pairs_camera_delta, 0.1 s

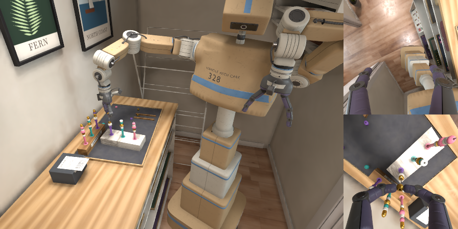R -335 5 1126, -4 84 54, 53 48 -70, 11, tips 0 -16 129, 0 12 130. L 325 3 731, -3 84 54, -82 -33 46, 126, tips 0 75 146, 0 -74 147. Base. Camera 806, 4 -84 -54

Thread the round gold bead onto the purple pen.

R: position x=+0 y=+3 z=+1 grip=-11 thumb thumb_x=+0 thumb_y=+2 thumb_z=-1 index index_x=+0 index_y=-2 index_z=-1 | L: position x=+0 y=+0 z=+0 rotation rx=+0.1 ry=+0.0 rz=+0.0 | base forward=+0 left=+0 turn_left=+0.0
